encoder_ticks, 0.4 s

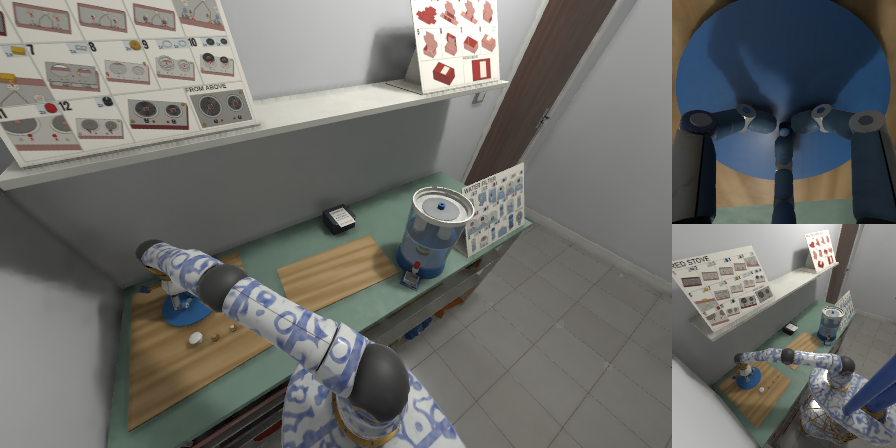R joints -34 74 -6 35 5 70 66, 611 350 885, 1 0 -100, 82 -57 1, 16, tips 0 -16 132, 14 8 132, -14 8 132. Torso joints 593. Base. Camera 12 110 1622, 63 -36 -69, -50 -87 0
1658,2893,1984,2449,2109,2847,2799,16,0,-16,132,14,8,132,-14,8,132,593,0,0,2048

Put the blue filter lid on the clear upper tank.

1658,2892,1984,2451,2109,2845,2799,7,0,-11,132,10,6,132,-10,6,132,593,0,0,2048
